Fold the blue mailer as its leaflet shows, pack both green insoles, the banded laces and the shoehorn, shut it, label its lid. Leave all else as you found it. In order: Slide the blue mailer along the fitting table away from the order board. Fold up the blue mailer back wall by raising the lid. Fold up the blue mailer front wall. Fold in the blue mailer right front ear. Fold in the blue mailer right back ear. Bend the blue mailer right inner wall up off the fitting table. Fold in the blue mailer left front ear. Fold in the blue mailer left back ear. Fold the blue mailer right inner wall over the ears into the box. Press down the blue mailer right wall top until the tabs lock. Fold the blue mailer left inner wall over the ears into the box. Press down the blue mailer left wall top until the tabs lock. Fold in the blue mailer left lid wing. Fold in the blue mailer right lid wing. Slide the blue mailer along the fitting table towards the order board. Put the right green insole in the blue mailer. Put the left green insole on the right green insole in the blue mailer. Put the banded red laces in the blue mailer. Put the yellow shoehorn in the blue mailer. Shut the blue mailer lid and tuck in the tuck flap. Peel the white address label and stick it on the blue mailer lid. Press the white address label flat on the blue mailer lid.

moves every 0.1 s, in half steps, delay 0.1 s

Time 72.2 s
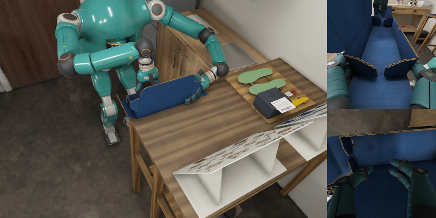C548 R497690442515599497589488544035t500474646i512526647m488525647e417654439 L538709466415532457455500589107t500562647i512437648m488440648e577688564

R399482437527482452500e336536500 L502502500500494500500t500486501i500509501m500516501
R399494437527486452500 L504502500500494500500t500488501i500506500m500515501
R399510437529492454500 L504502500500494500500t500491501i500504500m500511501
R401522437527496454500 L504502500500494500500t500494500i500500499m500508500
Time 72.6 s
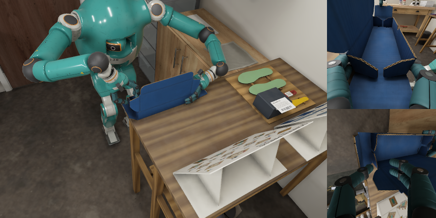C548 R477685429546587519573451548034t500474646i512525647m488525647e383662439 L538709466417532454452500588102t500560647i512441648m488441648e578688566

R409542443525496458500 Lt500497500i500498499m500504500
R419562451522496464500 Lt500499500i500497499m500502500
R442584465518498472500 Lt500501500m500501500
R464592478512498482500 Li500499500m500501500
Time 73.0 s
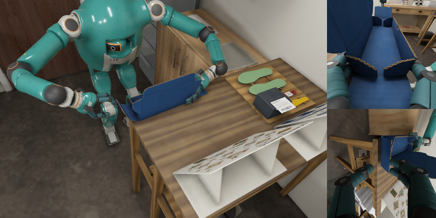C548 R457693417569563535551423538034t500474646i512525647m488525647e364673446 L539709466418532452450500586106t500562646i512437647m488440648e578687567

R486580492e496538512 Lt500501500m500500499
R500558500500500498500e498520506
R502530502 Lm500499500
Li500500501
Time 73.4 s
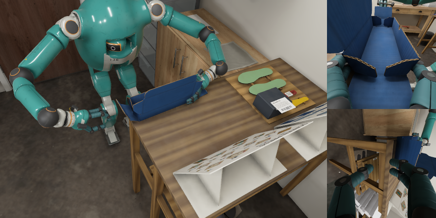C548 R453709414574555539544417534034t500474646i512525647m488525647e362682449 L539709466418532452450500586111t500565645i512435646m488438647e578687567

hold
R502500500 L500500500i500502501
Lt500495501i500506501m500504500
Lt500491502i500509502m500507501
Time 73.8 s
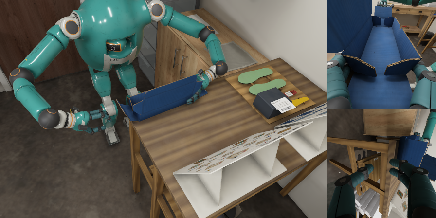C548 R453710414574555538544417534034t500474646i512525647m488525647e362683449 L539709466418532452450500586113t500566645i512433646m488437647e578688567

L500498502t500486502i500512502m500511501
R502500500 Lt500488502i500510502m500509501
Lt500491501i500508501
R500500500 Lt500494501i500504501m500505501
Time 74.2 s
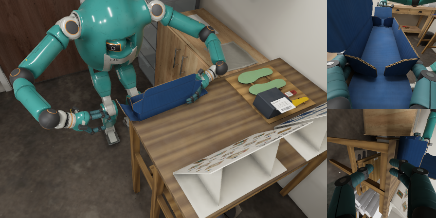C548 R453710414574555538544417534034t500474646i512525647m488525647e362683449 L539709466418532452450500586106t500562646i512438647m488440647e578687568

Lt500497501i500501501m500503501
Lt500498500i500501500m500502500
R510494508502500500500 Lt500499500i500501500m500501500
R524486520502500498500 Lt500499500i500501500m500501500
R540476530504502494500 Lt500501500i500499500m500499500
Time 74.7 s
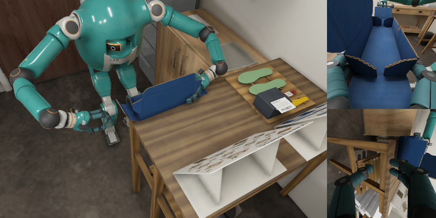C548 R453710415574555539544417534034t500474646i512525647m488525647e362683449 L539709466418532452450500586108t500563646i512437647m488439647e578687568

R550468535506504492500 Lt500502500i500498500m500498500
R548468533508502490500
R540470526508502488500
R526482516506502490500 Lt500499501i500501501
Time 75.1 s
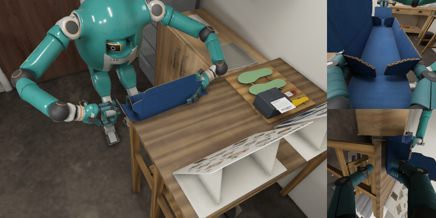C548 R463703422577549539540413530034t500474646i512525647m488525647e364684449 L539709466418532452450500586114t500566645i512434646m488436647e578687568

R510494506 Li500502501
hold
Li500504501
R500500500 Lt500497501
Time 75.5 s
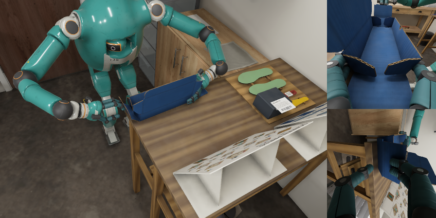C548 R467701424580545540536411527034t500474646i512525647m488525647e364686449 L539709466418532452450500586115t500567645i512433646m488436647e578687568

hold
R504498504500498498500 Li500504501
R518490516506498490500 Lt500497501i500504502
R534484526510496482500e514520500
R548484527510496482500 Li500505502
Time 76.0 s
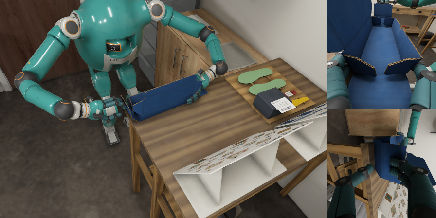C548 R469699426582540542532409525034t500474646i512525647m488525647e365687449 L539709466418532452450500586114t500566646i512433647m488436647e578687568

R552486525506498490500 Lt500496501
R544494523498500504500
R530498520492502512500
R516500512 Li500505501
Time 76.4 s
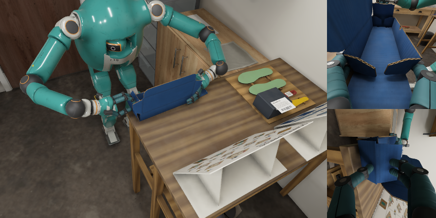C548 R479697431582537544528407524033t500474646i512525646m488525647e370690448 L539709466418532452450500586113t500566646i512434647m488436647e578688568

hold
Li500505501
hold
R502500500498500504500 Li500501500m500501500
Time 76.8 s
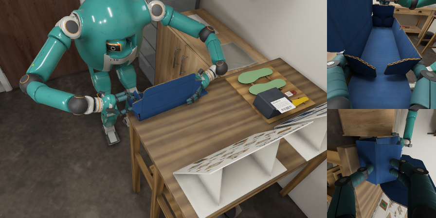C548 R480697432582539543531408525034t500474646i512525647m488525647e371688447 L539709466418532452450500586112t500565646i512435647m488436647e578687568

R506500502490500518500 L498500500t500493501i500504501m500506501
R510500504482502528500 Lt500487502i500509502m500510502
R512500504478502534500 Li500510502m500510502
R512502502478502534500 Lt500490501
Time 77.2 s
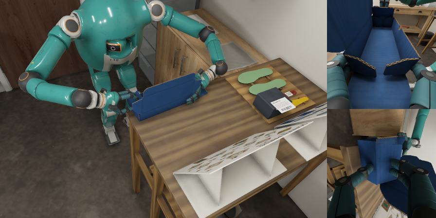C548 R482697432575554538543416533034t500474646i512525647m488525647e373683445 L539709466418532452450500586107t500562646i512437647m488438647e578688568

R512502500480504534500 L500500500t500494501i500505501m500507501
R512504502480504532500i500499500e532452484 Lt500497500i500502500m500504500
R512504502478504532500 Lt500499500i500501500m500503500
R512506500478504534500 Lt500501500i500499500m500502500
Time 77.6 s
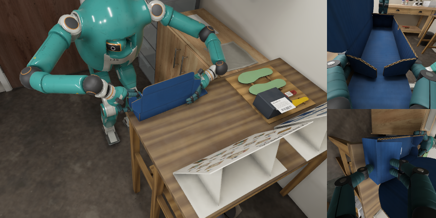C548 R484698433560575527563435543034t500474646i512525647m488525647e379673441 L539709466418532452450500586106t500561646i512438648m488438647e578687568

R514510500478504534500 Lt500501500i500499500m500501500
R514512500478504534500i500499500 Lt500501500
R512514498478504532500 Lt500501500
R512516496478504532500 Li500500499m500501501
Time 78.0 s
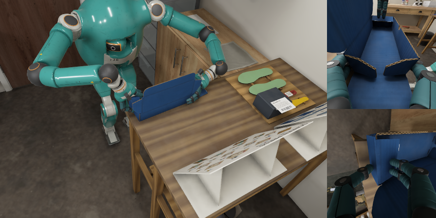C548 R486701432540591512577460549034t500474646i512525647m488525647e390665438 L539709466418532452450500586110t500564646i512436647m488437646e578687568

R512520496478504532500
R512524496478504532500i500498500
R510524496480504530500 Li500500501m500501500
R506520498482502526500
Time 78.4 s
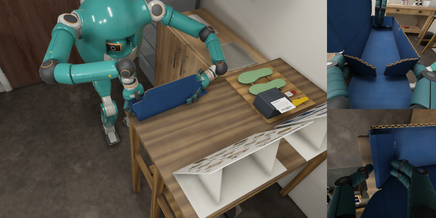C548 R488705431518598497585486551034t500474646i512525647m488525647e403661437 L539709466418532452450500586112t500565646i512435646m488437647e578687568

R502512500490502516500 Lm500500499
R500504500 Lt500498500i500504501m500501500
Lt500495501i500507502m500503501
Li500507501m500504501
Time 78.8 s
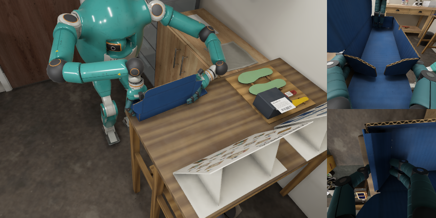C548 R489707431508599491586498550034t500474646i512525647m488525647e410660438 L539709466418532452450500586112t500564646i512434647m488437646e578687568

R500500500500500498500t500505500m500495500 Lt500491502i500508502m500508502
R498500498502498496500i500500501 Lt500481502i500515502m500515502
R494502496502498494500t500501500m500495500 Lt500470501i500523503m500524502
R494502496504498492500t500507498i500495499m500495499 Lt500470500i500523502m500525501
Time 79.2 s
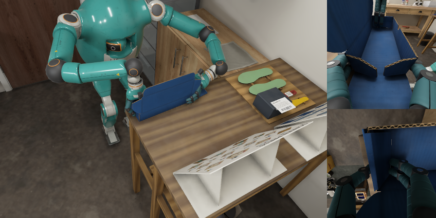C548 R488707431510599492586496551030t500476646i512525647m488523647e409660438 L539709466418532452450500586103t500560647i512439648m488440647e578687568

R492502494506498490500t500517493i500485495m500487495 Lt500471499i500522501m500526500
R490502494506500490500t500526488i500479492m500480492
R490502494506500490500t500524489i500481493m500480492 Lt500472499
R492500496504498492500t500522490i500482494m500481493 Lt500474500i500520501m500524501
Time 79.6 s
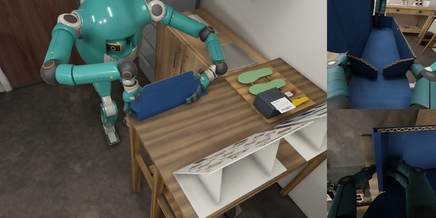C548 R487707430517598495585488551016t500484643i512518645m488517645e404662437 L539709466418532452450500586101t500559646i512441648m488440647e578687568

R494500496504498494500t500520491e484496500 Lt500477500i500517501m500520501
R496500496502500498500i500481493m500480492 Lt500481501i500515501m500517501
Lt500483501i500513501m500515501
Rm500479491 Lt500485501i500511501m500516501
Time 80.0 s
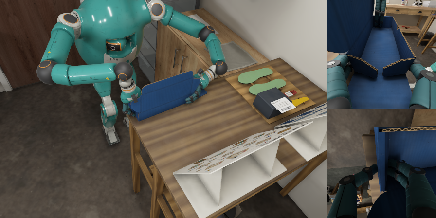C548 R486707429520598498584484552016t500486643i512519646m488518646e400661437 L538709466418532452450500586102t500559646i512440648m488440647e578687567

Lt500487501i500510501m500515501
Lt500488501
Li500509501m500514501
Lt500489501m500513501
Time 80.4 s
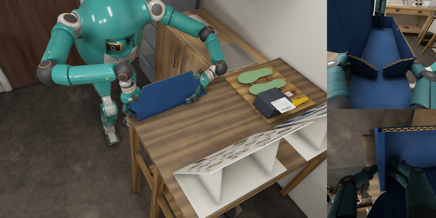C548 R486707429520598498584484551015t500486643i512518646m488517646e400662437 L538709466418532452450500586102t500559646i512440648m488440647e578687567

Li500508501
Rt500518491i500485494m500482493 Lm500512501
Lt500489501i500507501
Lt500493501i500505501m500507501
Lt500498500i500501500m500502500
L502500500t500501500i500499500m500499500
Lt500502500i500498500m500498500
Lt500503500i500496500m500497500
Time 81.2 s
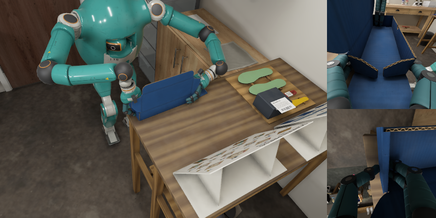C548 R486707429520598497584484551003t500490642i512511643m488511644e400662437 L539709466418532452450500586104t500561646i512439647m488439647e578687568

Lt500506500i500494500m500495500
Lt500512500i500488499m500491501
Lt500511500i500491500m500491500
Lm500493500
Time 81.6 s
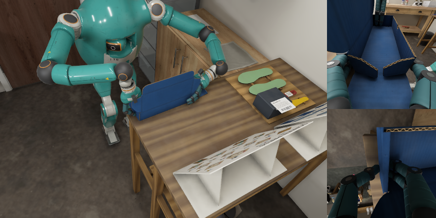C548 R486707429520598497584484551003t500490642i512511643m488511644e400661437 L539709466418532452450500586118t500568646i512432647m488433647e578687568

Li500499500
hold
hold
L506498506
L524494518502500498500i500499500
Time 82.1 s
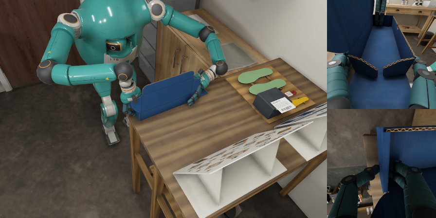C548 R486707429520598497584484551003t500490642i512511643m488511644e400661437 L539709466418532452450500586126t500575646i512427647m488426647e578687568

L544486533502500494500e512472528
L559472553504500494500e517456548
L549454569504498496500e513462566
L503430578500494500500e503482588
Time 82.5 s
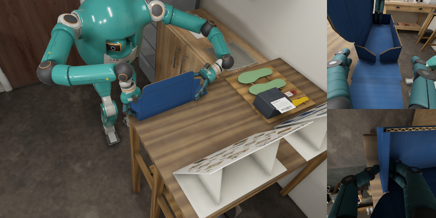C548 R486708429520598497584484551003t500490642i512511643m488511644e400662437 L549704475420536452449500586126t500575646i512426647m488426647e580682573

L453420575496490506500e493496596
L415428553494488510500e487512582
L396446523492486514500
L384474489492484516500
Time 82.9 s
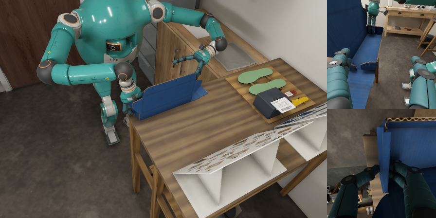C548 R486707429520598497584484551003t500490642i512511643m488511644e400662437 L538689488422531445442500582126t500575646i512426647m488426647e579680592

L376492464492484516500
L373502452494486514500
R500500500 L377504447494490512500
L391504443496494506500e509494404
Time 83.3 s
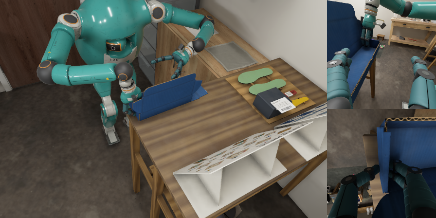C548 R486707429520598497584484551003t500490642i512511643m488511644e400662437 L511687480427520435434497575126t500575646i512426647m488426647e579683589

L399506439e507474386
L413506445e503460390
L425506455e493478406
Rt500517492m500484493 L434508461e477532420
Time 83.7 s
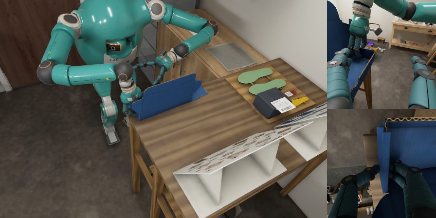C548 R486707429520598497584484551003t500490642i512511643m488511644e400662437 L491688468427518434432497574126t500575646i512426647m488426647e580679568

L433508457e461572424
L427512449e445588417
Ri500487495m500483492 L425514445
L445524457
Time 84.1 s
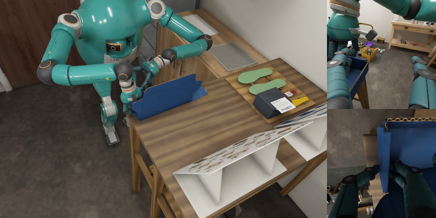C548 R486708429520598497584484551003t500490642i512511644m488511644e400662437 L476690459427518434433497574126t500575646i512426647m488426647e573690550

L472532472
L492532488
L500526498
Rt500518491i500486494 L502528500
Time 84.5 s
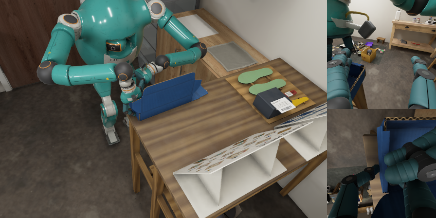C548 R486708429520598497584484551003t500490643i512511644m488510644e400662437 L470695453427517434432498574126t500575646i512426647m488426647e565699543

L502536502
L502540502
L502544502
Rt500519491i500485494m500481492
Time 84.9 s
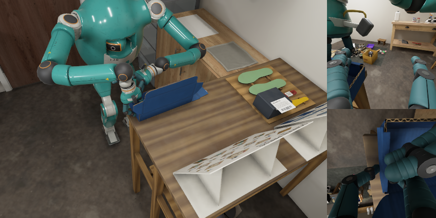C548 R486708429520598497584484551003t500490643i512511645m488511644e400662437 L470697454427515433433504574126t500575646i512426647m488425646e565700544

hold
Lm500502501
Lm500503501
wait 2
Rt500517491i500486494m500483492 Lm500504501
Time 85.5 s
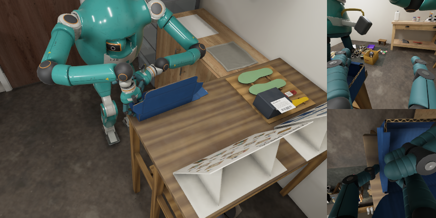C548 R486708429520598497584484551003t500490644i512511645m488511645e400662437 L470697454427514433433506574126t500575646i512426647m488425646e565701544

Rt500512494i500490496m500487494
Rt500509496i500493497m500490495
Rt500507497i500495497m500491496 Lm500504502
Rt500505498i500496498m500493497
Rt500504499i500497499 Lm500505503
Ri500497499
Rt500504499i500498499m500494497
Rt500504499m500495498 Lm500506502
Rt500502500i500499500m500498500
R500500500500500502500t500499500i500501500m500501500
R500498500t500498500i500502500m500502500 L504536500m500506502
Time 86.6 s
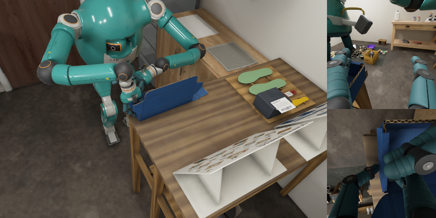C548 R486707429520598497584484551006t500488645i512512645m488511646e400662437 L470697454428514433433506574126t500575646i512426647m488425646e565701544

R502496498500500502500t500497500i500504500m500503500
R502486496500500502500t500496500i500504500m500504500
R500472496500500504500t500493500i500506500m500507500
R498456498504500500500i500505501 Lm500507503
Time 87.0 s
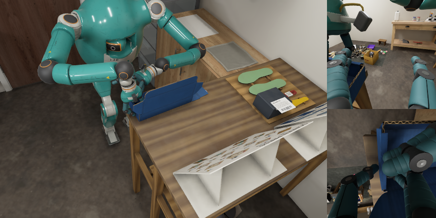C548 R486706429518598497585486551012t500485645i512515646m488514646e401661437 L470697454427514433433506574126t500575646i512426647m488425646e565701544

R496446498508500496500t500495500
R494452496508500492500m500503500
R494464496508500492500i500501500
R496482496i500501500
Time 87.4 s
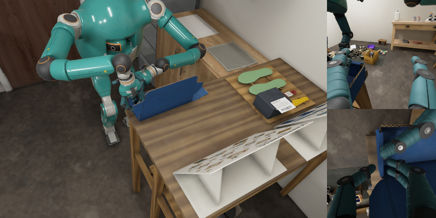C548 R485695429521598501584482551024t500479645i512520647m488520646e401657437 L470697454428514433433506574126t500575646i512426647m488425646e565701544

hold
hold
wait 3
R502504496
Lm500507502
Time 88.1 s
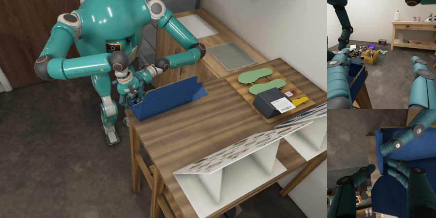C548 R484693429523597503584479550025t500478645i512521647m488521646e400656437 L470697454428514433433506574126t500575646i512426647m488426647e565701544

hold
R500502496
hold
R498500496502500498500t500495500i500505500m500505500 Lm500508503
R482494492510500488500t500487500i500513500m500513500
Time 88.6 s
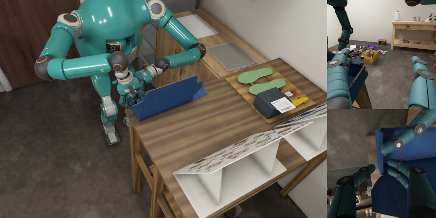C548 R484693429523597503584479550025t500478645i512521647m488521646e400657437 L470697454428514433433506574126t500575646i512426647m488426646e565701544

R464490488520504478500t500479500i500521500m500521500e434508503
R454492483534522478500t500474500i500526500m500526500
R456498481546540481500t500474500i500528500m500528500
R462506480552552489500t500474500i500525500m500527500
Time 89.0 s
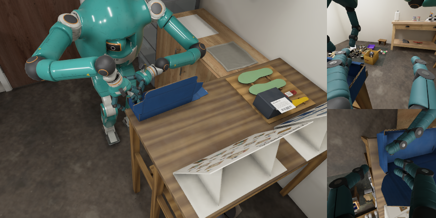C548 R478691427535593514583462541063t500459646i512539647m488539647e389658438 L470697454428515433433506574126t500575646i512426647m488426646e565701544

R464508480554560493500t500475500i500522500m500522501
R464510480556562495500
R466512480558560495500i500512499m500510499
R478520488562558497500t500496499m500505499 Lm500508503
